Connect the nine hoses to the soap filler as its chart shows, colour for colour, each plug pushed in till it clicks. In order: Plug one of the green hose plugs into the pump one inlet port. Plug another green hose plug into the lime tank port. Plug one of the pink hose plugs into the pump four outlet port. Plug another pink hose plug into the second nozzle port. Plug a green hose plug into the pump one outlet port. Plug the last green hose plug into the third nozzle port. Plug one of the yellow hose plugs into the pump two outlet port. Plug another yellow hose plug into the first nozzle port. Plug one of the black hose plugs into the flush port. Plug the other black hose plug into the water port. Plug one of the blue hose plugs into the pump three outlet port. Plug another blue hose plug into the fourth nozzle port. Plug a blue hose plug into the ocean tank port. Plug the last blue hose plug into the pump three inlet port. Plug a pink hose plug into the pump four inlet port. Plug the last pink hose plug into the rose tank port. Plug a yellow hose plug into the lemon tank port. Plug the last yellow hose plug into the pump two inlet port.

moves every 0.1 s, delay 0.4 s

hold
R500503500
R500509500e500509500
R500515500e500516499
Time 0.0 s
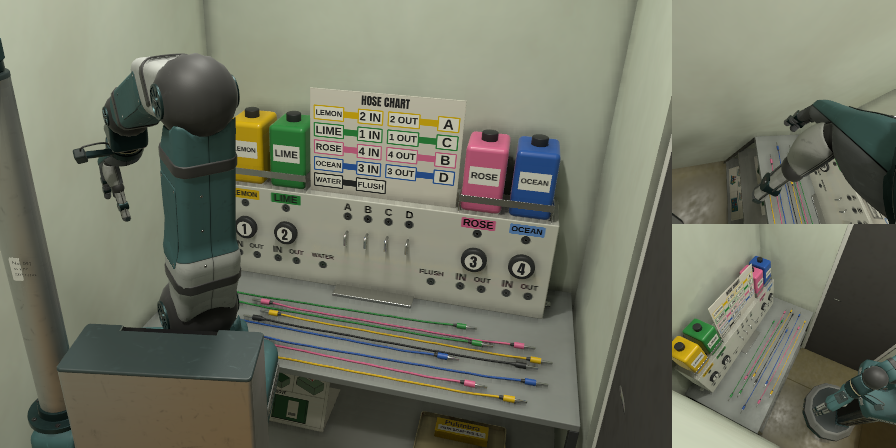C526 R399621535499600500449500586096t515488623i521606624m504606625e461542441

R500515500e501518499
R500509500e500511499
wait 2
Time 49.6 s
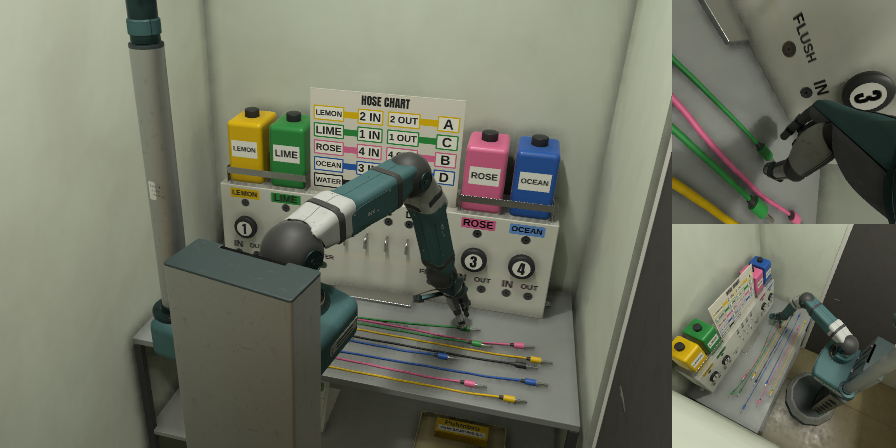C526 R593747623537592490528500596028t515517625i515576626m506544574e541619569

R464490510504503506500
R454491512505503508500
R445493514507504509500
R440494517508504510500
R437494518508504511500
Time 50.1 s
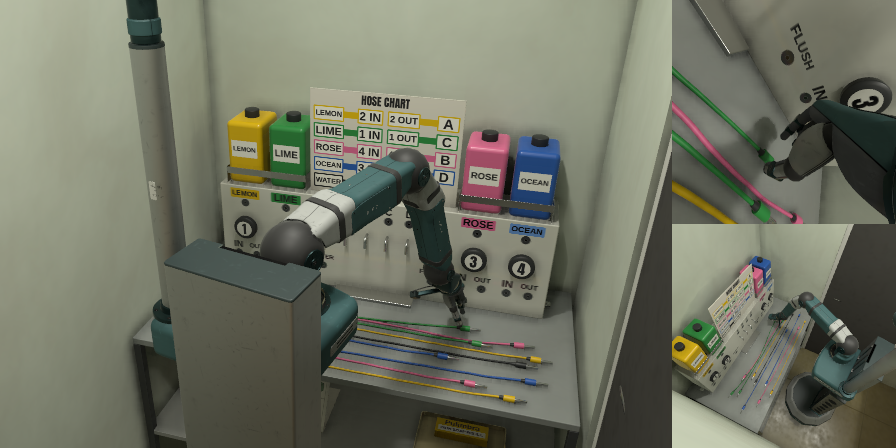C526 R587744624532594491530500596027t515518625i515576626m506544574e538614571

R436494518508504511500
R435495518509504512500
R435496518508504512500
R435496518508503512500
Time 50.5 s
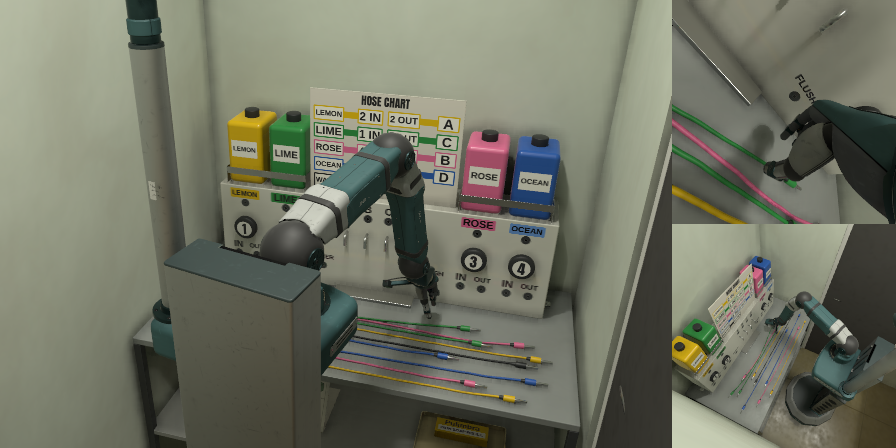C526 R564741630520598499535494593027t515518625i515576626m506544574e528608576

R435496518508503512500
R434497518507502513500
R434498518507502513500
R434499518506502514500
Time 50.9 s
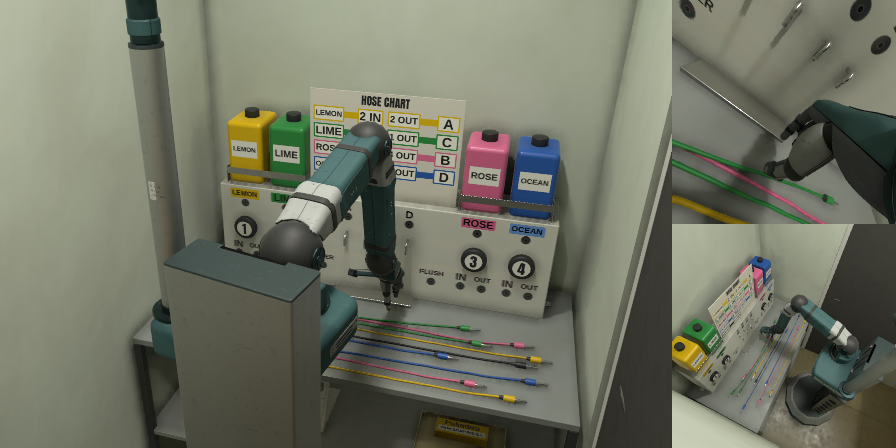C526 R538739637503600509542490590027t515518625i515576626m506544574e516605582

R434499518506502514500
R434500518506501514500
R435501517506501514500
R435502517506500514500
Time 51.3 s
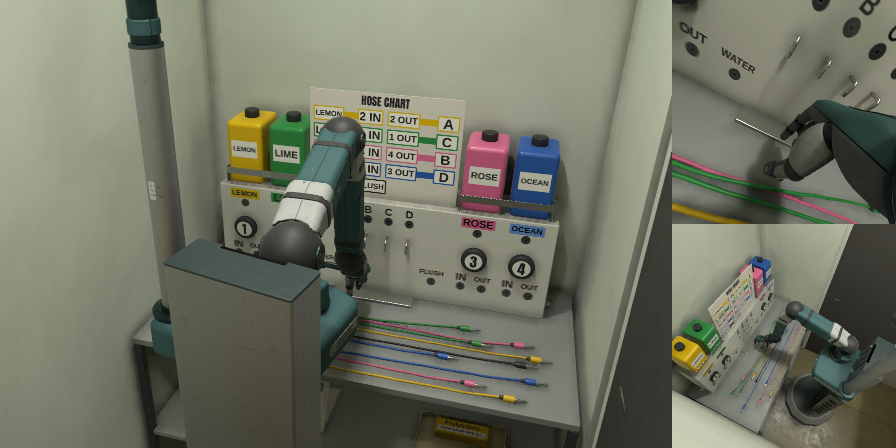C526 R511738644486597519546489588027t515518625i515576626m506544574e501606587

R435502518506500514500
R436503518506500514500
R438505517506499514500
R442506517506499513500
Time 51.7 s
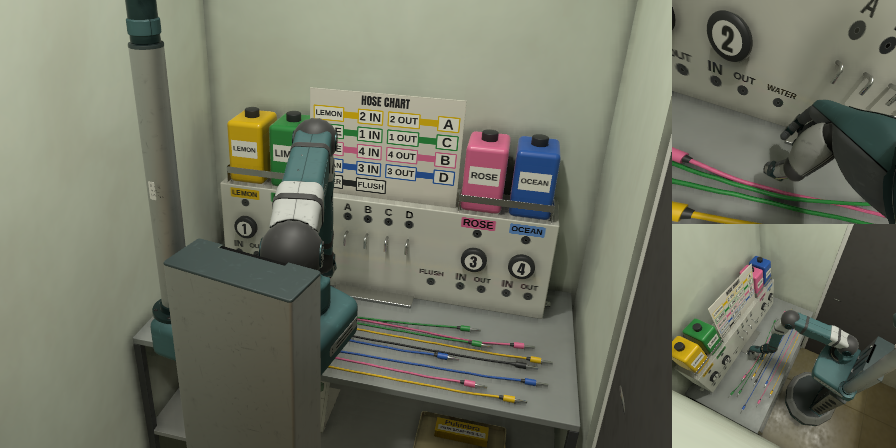C526 R484738651468591527550493586027t515518625i515576626m506544574e487609589

R447506516506499512500
R452507514505499511500
R456508513505499510500
R461508511504499509500
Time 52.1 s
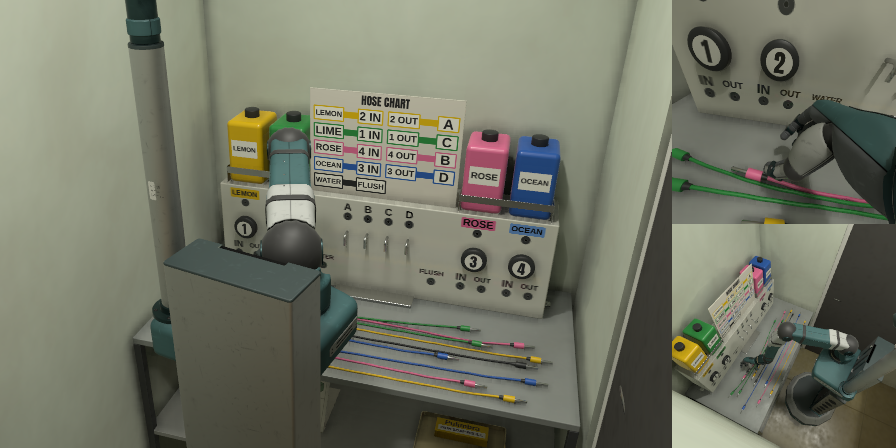C526 R458739658451581533551495586027t515518625i515576626m506544574e473617591

R466508510503499508500
R471508509503499507500
R476509508502499506500
R482510507502500505500
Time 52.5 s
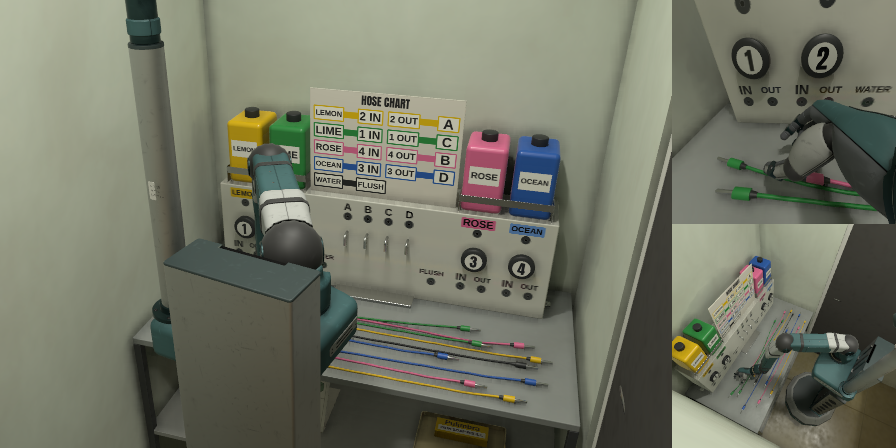C526 R438742664439570537550498587027t515518625i515576626m506544574e464626590

R487510505
R494507502501500502500
R498502500
hold
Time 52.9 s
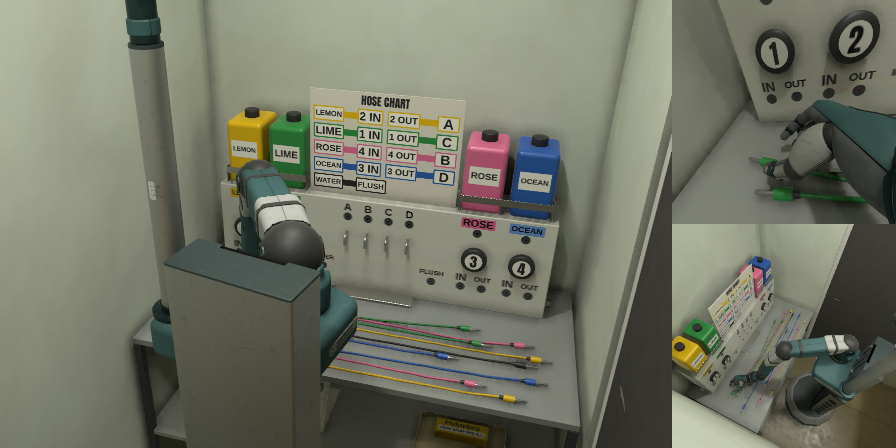C526 R426745667432563538549500587027t515518625i515576626m506544574e459635589

hold
R500507500t500506500i500494500
R500513500499500499500
R500515500t500506500i500494500
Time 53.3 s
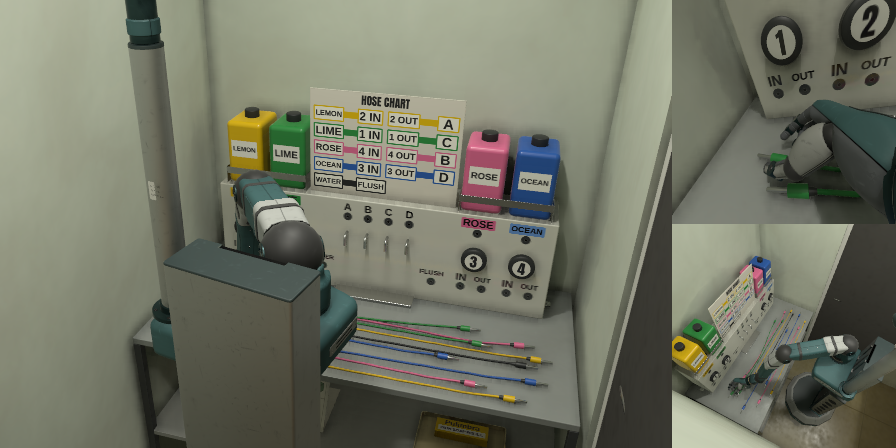C526 R424748668430560539549500587027t515518625i515576626m506544574e458638588

R500512500500499499500t500506500i500493500
R501508499t500506500i500494500
R501505499t500506500i501493500
Rt499506500i500493500
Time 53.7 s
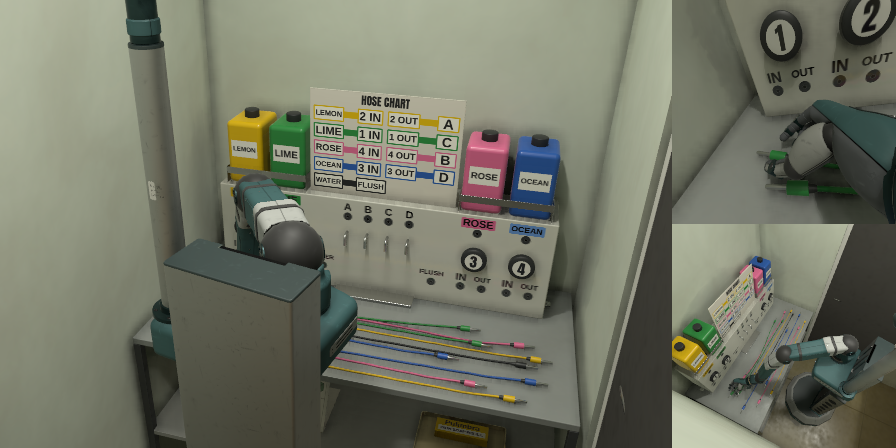C526 R423751668431561538549501587020t515522625i515571626m506544574e459641588

Rt499506499i500493499
Rt499506499i501493499
Rt499506499i501493499
Rt499505498i501495498
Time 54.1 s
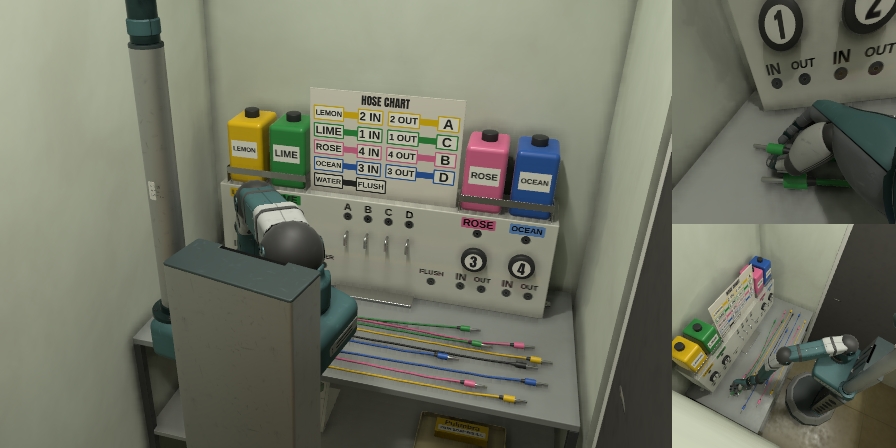C526 R424754668431561538548500588011t516528625i516564626m506544574e459644588

Rt500514495i502486495m500500498
Rt501523491i504477490m500500497
Rt501526490i504476489
Rm500500497
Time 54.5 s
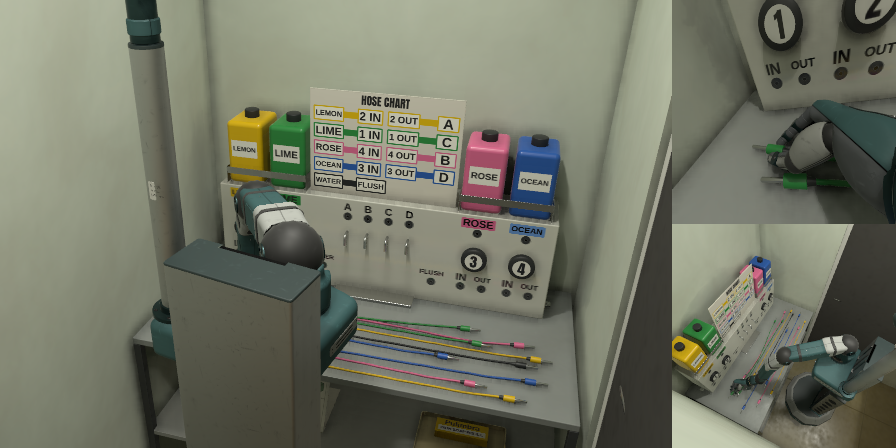C526 R424754668431561538548500588004t517532625i516560626m506544574e459644588

Rm500500497
Rm500500497
Ri503476489m500500497
R501498501499501501500
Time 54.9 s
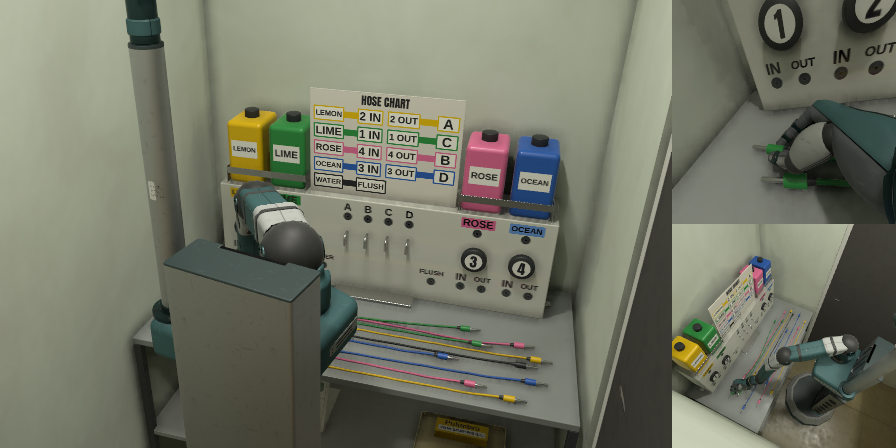C526 R423754668431561538548500588002t517534624i516558625m506544571e459644588

R501491502497503504500m500500497
R501484504494506508500t502523491i503477490m500500497
R501482506492508511500t502516495i501485494m500500497
R502484507491509512500t503511497i501489497m500500497
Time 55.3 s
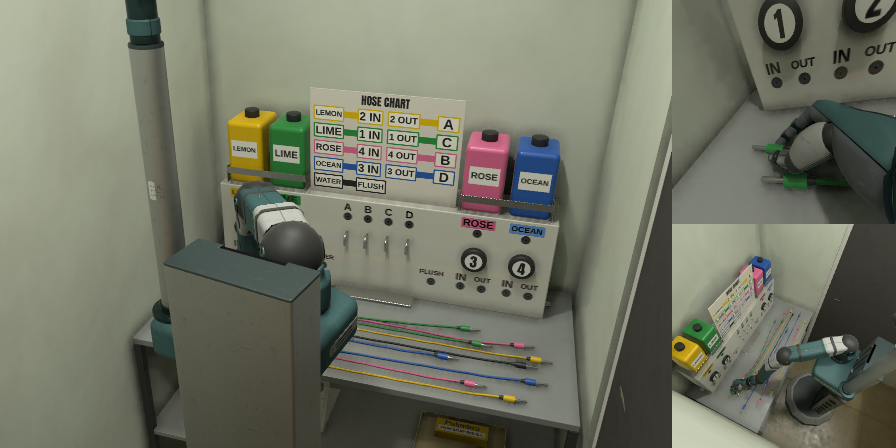C526 R423754668431561538548500588002t517534624i517558625m506544568e459644588

R502487507490510512500m500501498
R502489507491510513500i502489496
R502491506492511513500
R503493505492511513500
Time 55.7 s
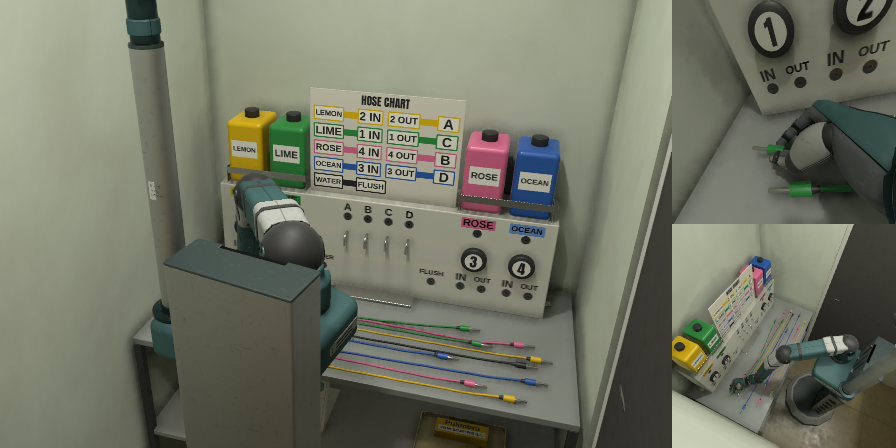C526 R424748670427556539555514582003t515534624i516558625m507544564e459637589

R503494505492511513500
R503495505492511513500
R503496505492511512500
R503496506492512512500
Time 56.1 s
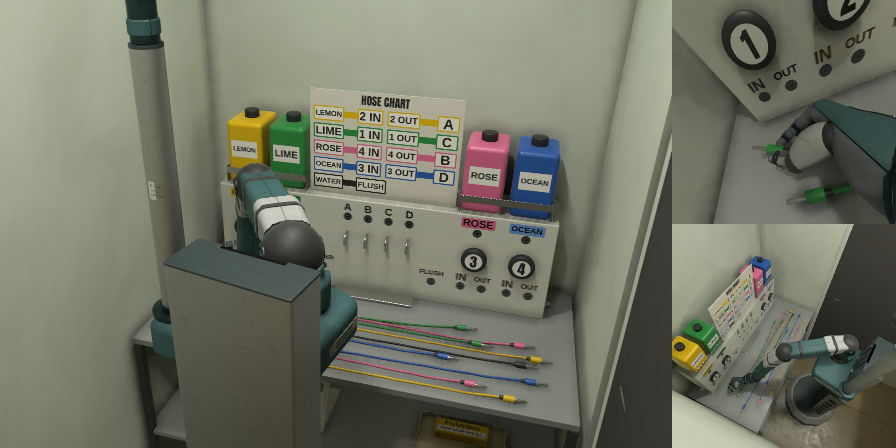C526 R424743673424548543562534571004t516533624i516559625m507545563e459633589

R503496506492512512500
R502496506492512512500
R502497505492512512500
R502497505492512512500
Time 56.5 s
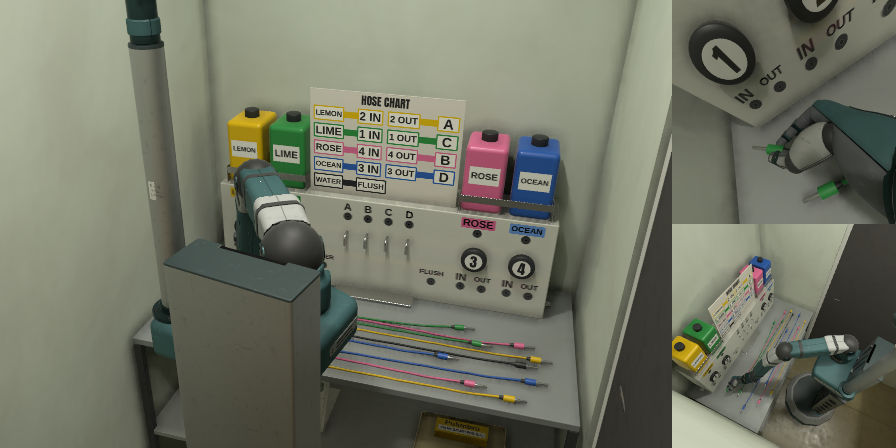C526 R425741675424540551564553555004t516533624i516559625m507545563e459631589

R502497506492513511500
R502497506492513511500
R501498505493513511500
R501499504494513512500
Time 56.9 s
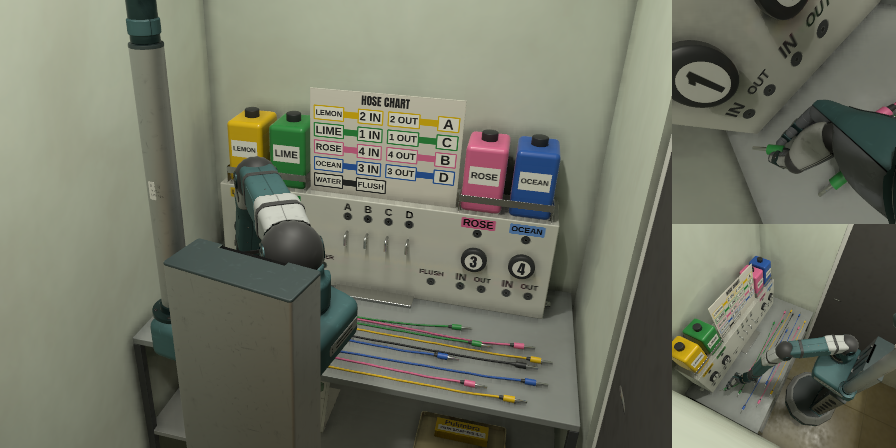C526 R426740678427533560562570537004t516533624i516559625m507545563e459629589

R501499504494514512500
R501500504494514512500
R501499505494514511500
R501500504495513511500
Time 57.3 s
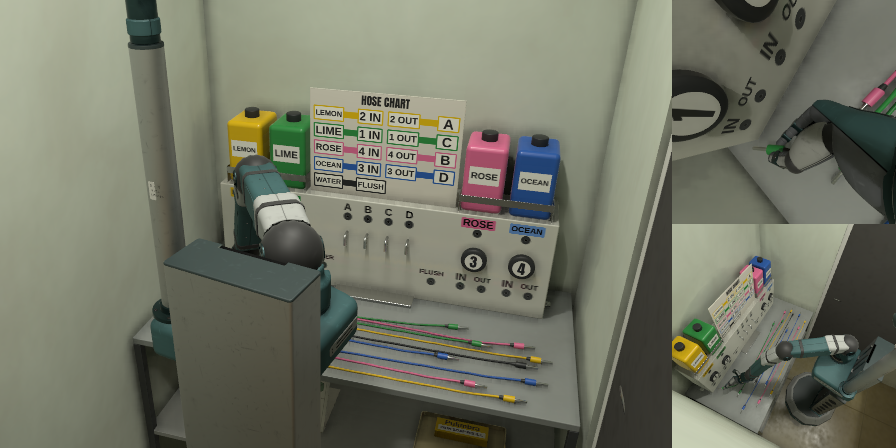C526 R427739680434529569554582518004t516533624i516559625m507545563e459629589

R500499504495514512500
R500500503496512510500
R500499502498507506500
hold
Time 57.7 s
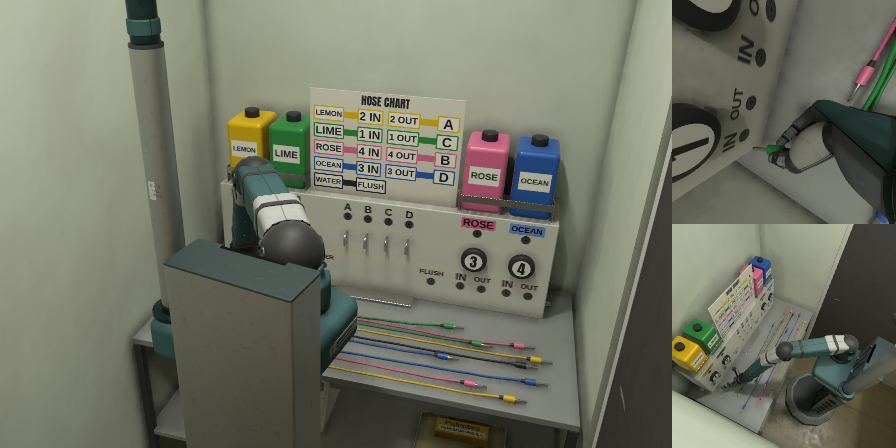C526 R427738683444525579541591501004t516533624i516559625m507545563e458630588

R500500500
hold
hold
hold
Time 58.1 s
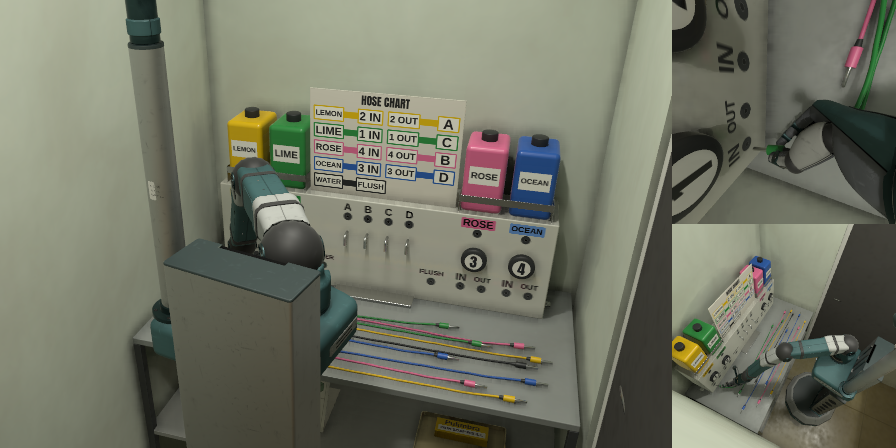C526 R428738684452523585530595492004t516533624i516559625m507545563e458630588

Rt503512496
hold
hold
hold
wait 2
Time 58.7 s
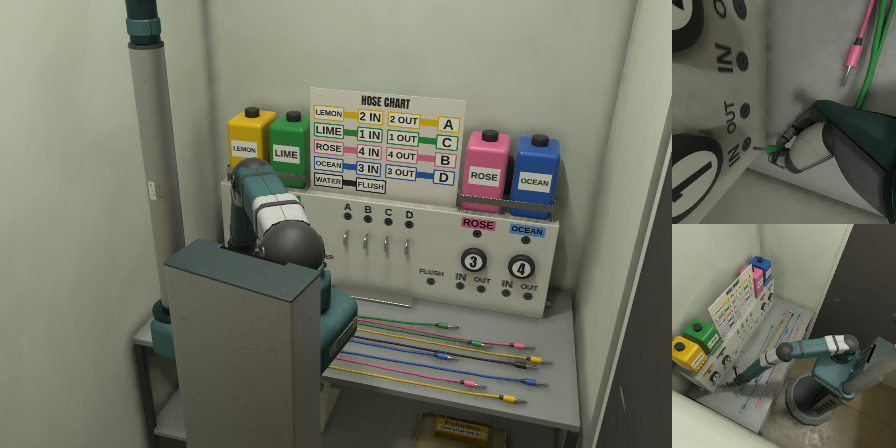C526 R428738684452523585530595492003t517534624i516559625m507545563e458630588

R500502501502504504500t502513496i502487496
R500505503503507508500t501515495i502485495
R500504502503506507500
R500502501i502485494
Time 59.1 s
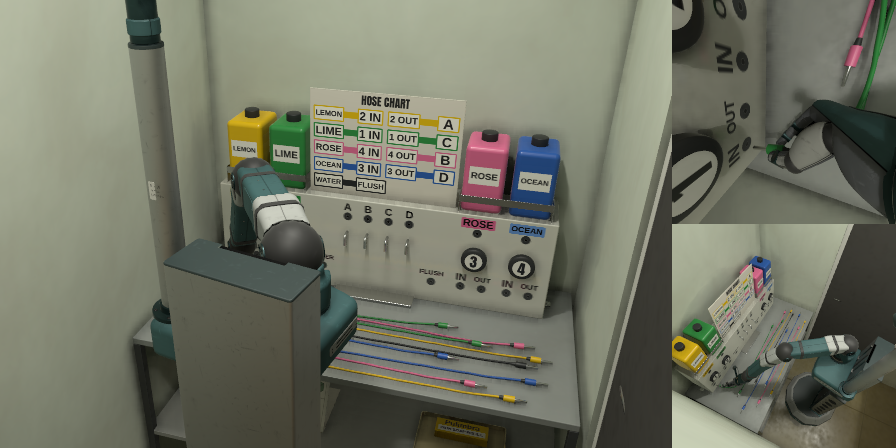C526 R427738684452523585530595492003t517534624i516559625m507545563e458630588

Rt502515495
hold
hold
hold
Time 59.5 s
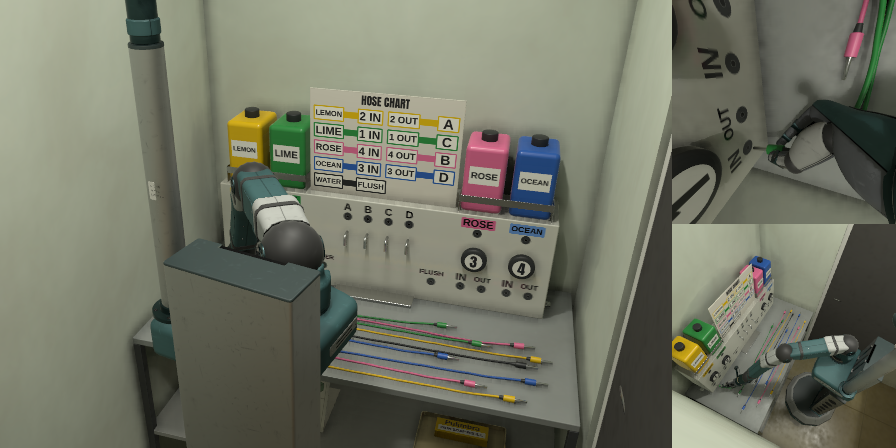C526 R428739685456516589522597493003t517534624i516559626m507545563e457633588

R500499500
hold
hold
hold
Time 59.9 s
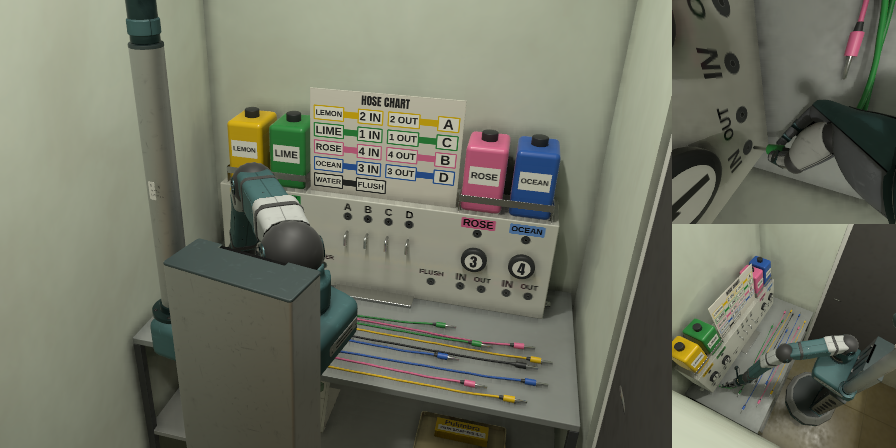C526 R428740685456516589522597493003t517534624i516559625m507545563e457633588

hold
R501499502500501501500
R501499503501502502500
R501499505501502502500
R501500505
R501500505
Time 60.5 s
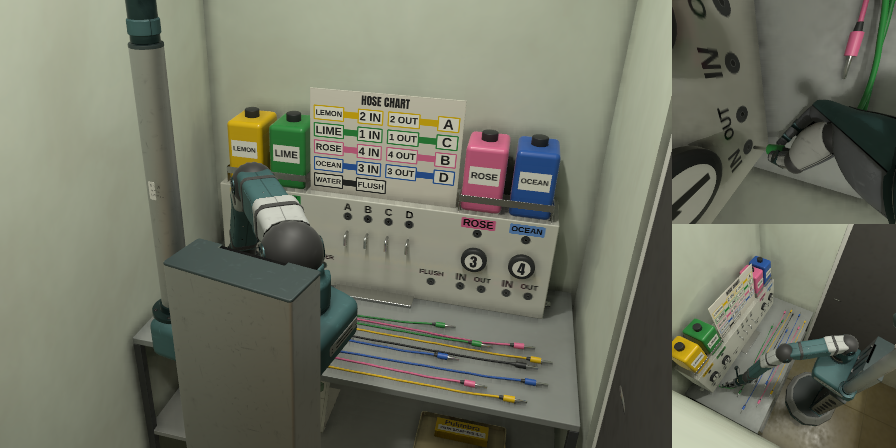C526 R427739685456516589522597493003t518534624i516559625m507545563e457633588

R501500504
R499500505
R497500506t500515495
R497500504
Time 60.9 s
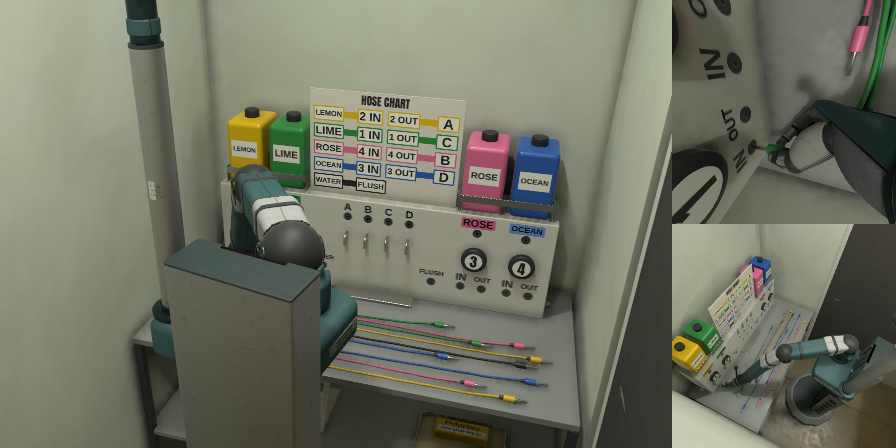C526 R428739687458514590519598494003t518534624i516559625m507545563e458635588

hold
hold
hold
R500499502
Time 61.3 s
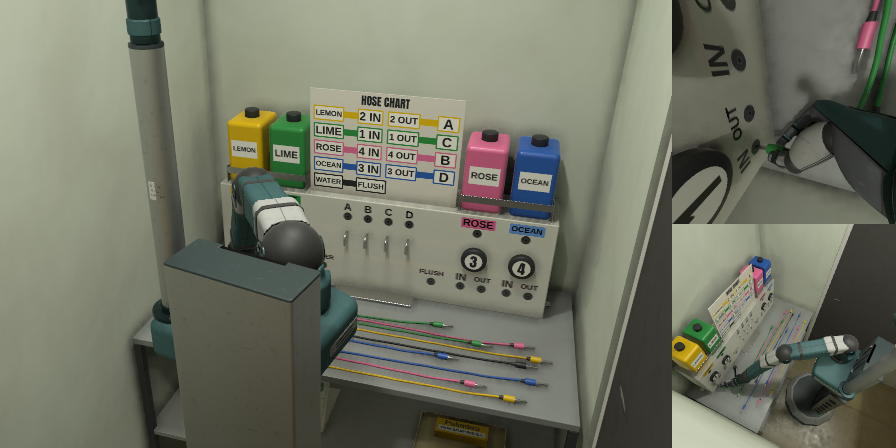C526 R427739689458514590519598494003t517534624i516559625m507545563e458637588

R500499505
R501499506
R502499507t501516494i503483493
R502498508500501500500t502520493i504480492
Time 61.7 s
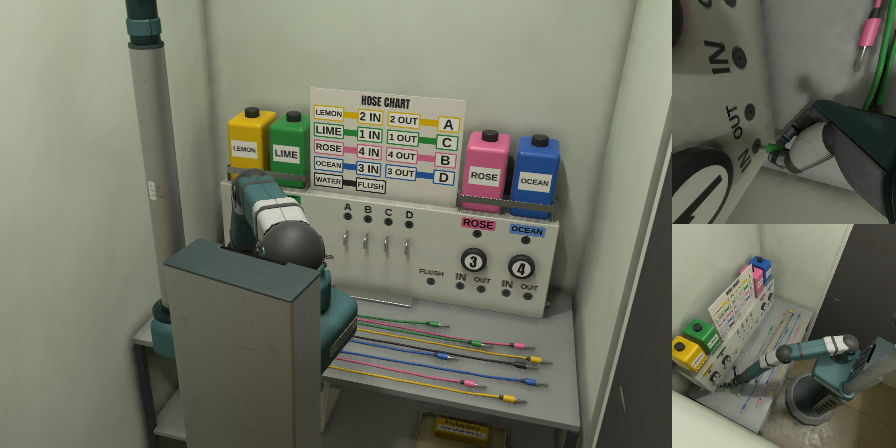C526 R427739689458514590519598493003t517534624i516559625m507545563e458637588

R502498509t503523491i504476490
R501498508t503526489i505473488
R502497508t504529487i503470485
R502497510t505531485i504468482
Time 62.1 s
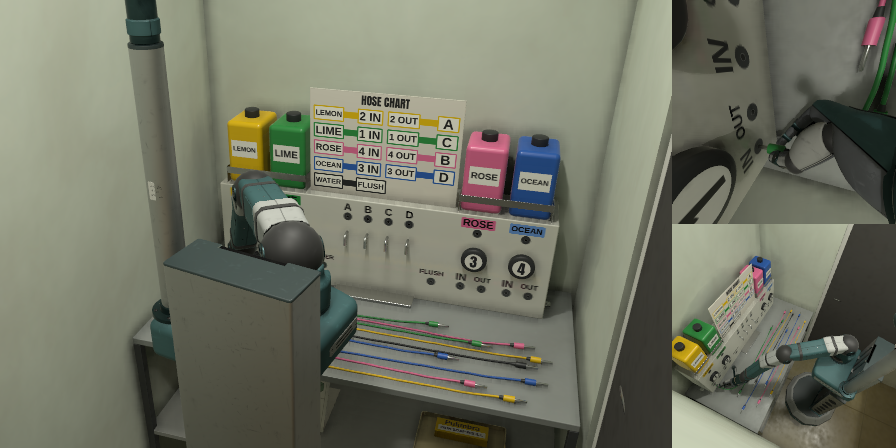C526 R427739691458515590520598493003t516534624i516559625m507545563e458638588

R502498510501501501500i507468483
R502497512
R501497513
R502496514t505531485
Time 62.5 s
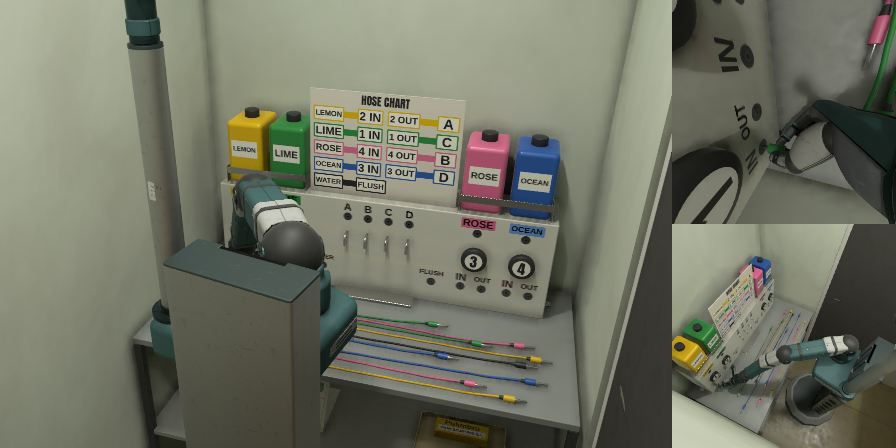C526 R428739692459515590520598492002t515535624i516559625m507545563e459640588

R502496515
R502497515
R501499510501500500500
hold
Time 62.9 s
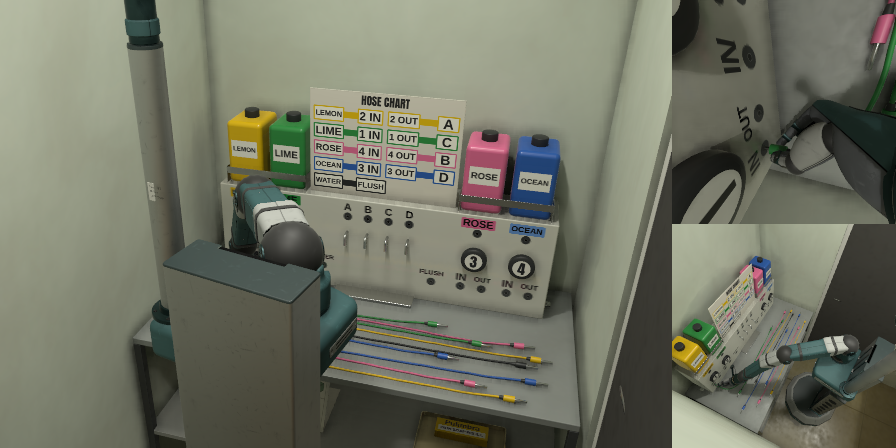C526 R428739693459515590519598492002t513535623i516559625m507545563e459641588

hold
R499499504t505524490i505475488
R498498500t501508497i501491497
R498498499t500499500i500501500
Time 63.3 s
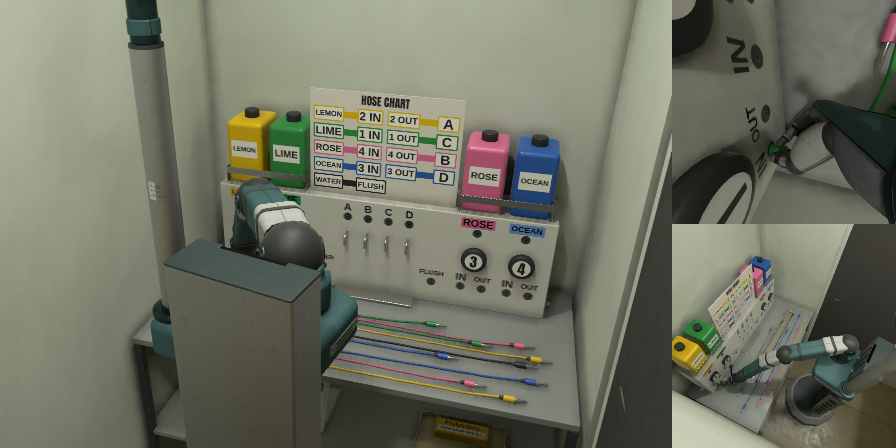C526 R429739695460515590520598492002t513535623i516559625m507545563e460643588

R500498498501499499500t500497500i500503500
R507498492500498497500t500495500i500504500
R516498487499496493500t501483500i500515499m500499505
R526497483498493489500t501485501m500499504
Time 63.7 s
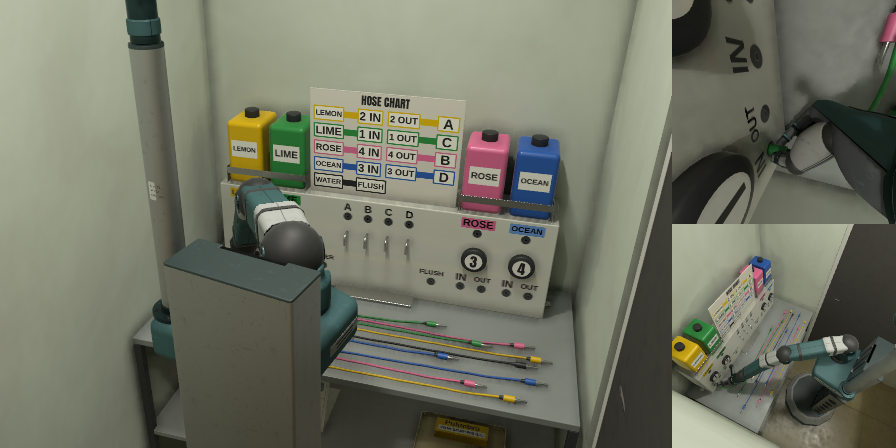C526 R429739695460515590519598493003t513535623i516560625m507545563e459641588

R532497480498490486500t501490501i499510500m500499508
R538497478497488483500m500499507
R544497477497486481500m500500506
R549497476496483479500t501500500
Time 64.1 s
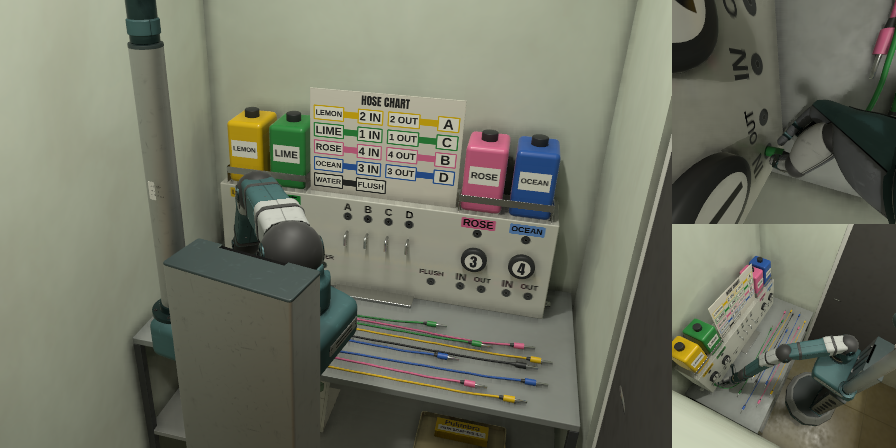C526 R433738691457518588526596493018t514524624i516570625m507544565e461634589

R551498475496481478500m500500502
R553498474496480478500
R553499475497480478500
R553499476497479479500
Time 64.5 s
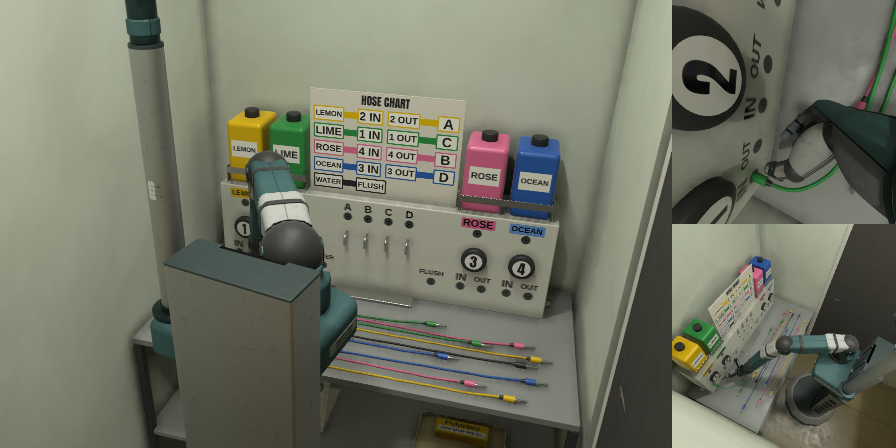C526 R448738682448532579550587497027t514518624i515576625m507543573e469623591

R553500477497479479500
R552500477497478479500
R551499477497478479500
R552497475496478480500
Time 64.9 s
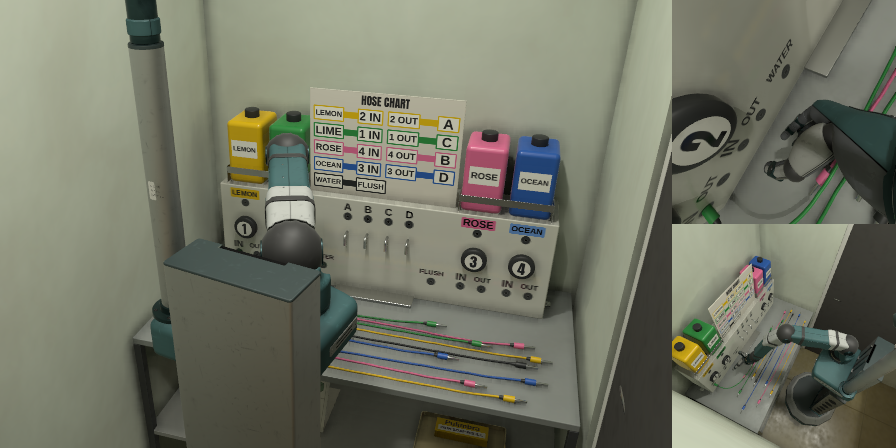C526 R469738671441553561573567512026t515518624i515576625m507543574e481614591

R554495472494478480500
R556495470492478481500
R556495470492479482500
R557497471493478481500
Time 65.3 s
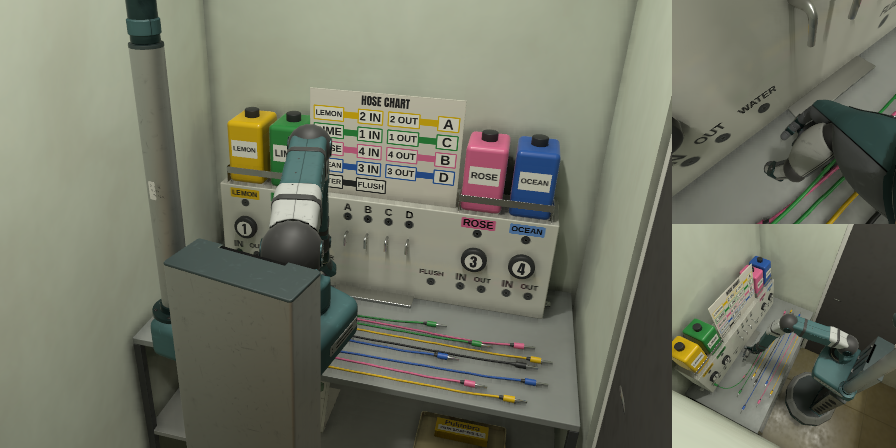C526 R491738661444572541583544534026t515518624i515576625m507543574e494609589

R557501471494478481500
R556503474495478480500
R554505476496478480500
R551507478496478480500
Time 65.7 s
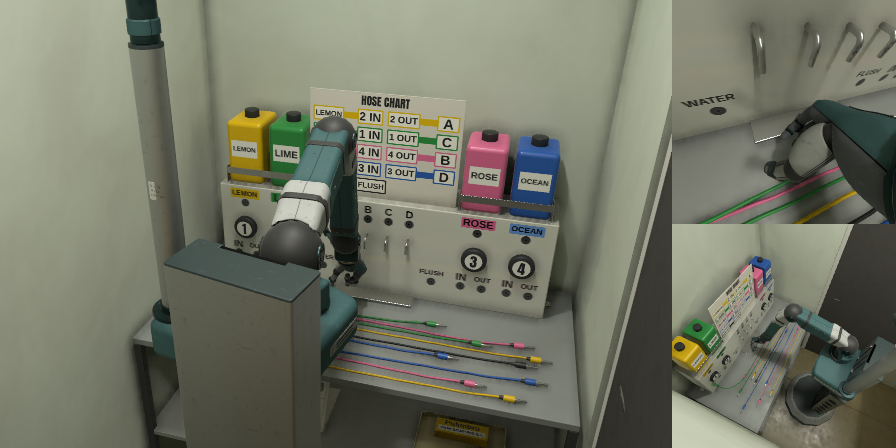C526 R514737649457589518579526556026t515518624i515576625m507543574e507604584

R548509479497480480500
R545509481497481481500
R541509483496483482500
R537508486496485483500
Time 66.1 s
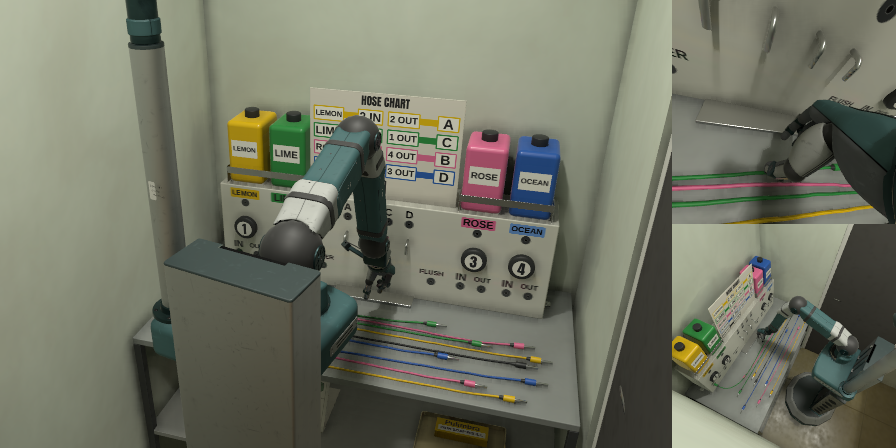C526 R537739639481598503563510577026t515518624i515576625m507543574e519604580

R532508487496487485500
R528508488496489487500
R524507490496490489500
R519507492496492491500
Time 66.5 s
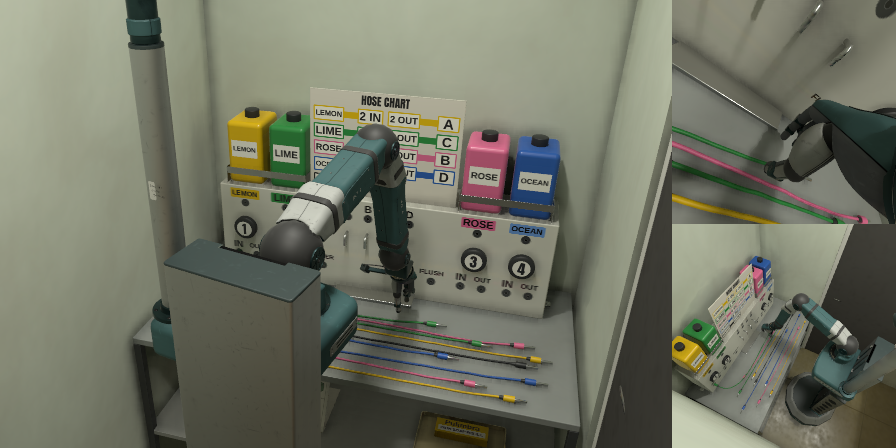C526 R555742632507600496542500591026t515518624i515576625m507543574e527609577

R515506494497494493500
R509504496498497496500
hold
R501500500
